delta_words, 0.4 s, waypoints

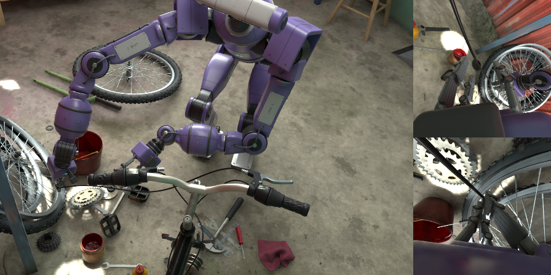R -462 1501 1178, -26 96 14, -83 -14 -54, 0. L -191 1358 1087, -65 45 -61, -57 -82 0, 55. Camera 1664, 7 71 70, 100 -10 0

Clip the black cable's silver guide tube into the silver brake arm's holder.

R right 0 tipaway 0 L right 62 up 53 away 32 tipaway 9 ccw 1 tipright 2 open 9
